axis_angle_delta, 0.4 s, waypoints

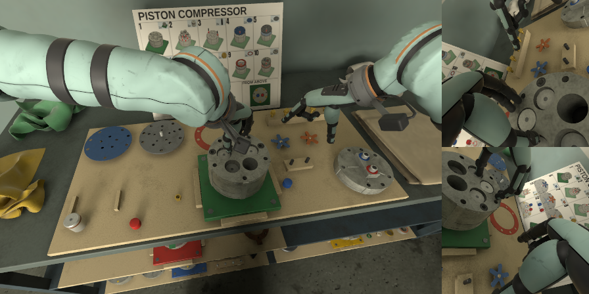R 500 -188 153, 0 0 -100, 59 80 0, 61, tips 13 -10 103, 13 89 104, 6 36 62. L 483 -40 139, 0 0 -100, -80 60 0, 39, tips 14 -13 104, 18 -66 105, 4 -64 105. Base. Head -1 37. Camera 207 -3 460, 63 -1 -78, -2 -100 0

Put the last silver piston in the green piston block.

right position: 0.0 0.1 0.1; rotation: 0.08 0.53 -0.85 0.5; gripper: 6.1; thumb: 0.0 0.0 0.0; index: -0.1 0.0 0.1; middle: 0.0 0.0 0.0
left position: -0.1 0.1 0.1; rotation: 0.21 0.58 -0.79 0.6; gripper: 4.2; thumb: -0.1 0.2 0.0; index: 0.0 -0.2 0.0; middle: 0.0 -0.4 0.0
base: 0.1 -0.1 0.0
